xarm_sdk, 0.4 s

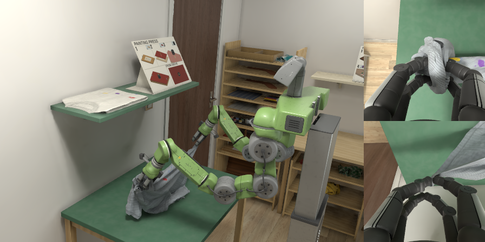R 627 -302 1022, 50 1 -86, 0 100 0, 0, tips 18 7 143, 18 22 144, -18 4 147, -18 -5 147. L 586 317 1023, 51 0 -86, 0 -100 0, 3, tips 18 30 146, 18 11 139, -18 10 141, -18 29 145. Base. Camera -265 1511 1854, 46 -83 -33, -87 -50 5
right.set_servo_cartesian([626.8, -302.3, 1022.4, 179.7, 30.2, -179.9])
right.set_gripper_position(0)
right.move_thumb(18.4, 6.7, 143.0)
right.move_index(18.4, 22.2, 144.4)
right.move_middle(-18.4, 4.4, 146.9)
right.move_ring(-18.4, -4.6, 146.8)
left.set_servo_cartesian([585.8, 316.6, 1022.7, 179.7, -30.5, 0.4])
left.set_gripper_position(20)
left.move_thumb(17.7, 30.5, 145.6)
left.move_index(18.4, 11.5, 139.3)
left.move_middle(-18.4, 10.1, 140.7)
left.move_ring(-18.4, 28.5, 145.0)
base.move(0.0, 0.0, 0.0)

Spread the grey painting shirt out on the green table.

right.set_servo_cartesian([682.3, -295.0, 943.8, 180.0, 25.2, -179.8])
right.move_thumb(18.4, 28.3, 126.1)
right.move_index(18.4, -16.0, 123.7)
right.move_middle(-18.4, -38.0, 111.5)
right.move_ring(-18.4, 37.7, 111.5)
left.set_servo_cartesian([639.5, 324.2, 945.0, 180.0, -25.2, 0.3])
left.set_gripper_position(0)
left.move_thumb(18.2, -0.6, 133.6)
left.move_index(18.4, 38.4, 116.5)
left.move_middle(-18.4, 39.0, 115.2)
left.move_ring(-18.4, -12.0, 126.5)
base.move(-0.1, 0.0, 0.0)
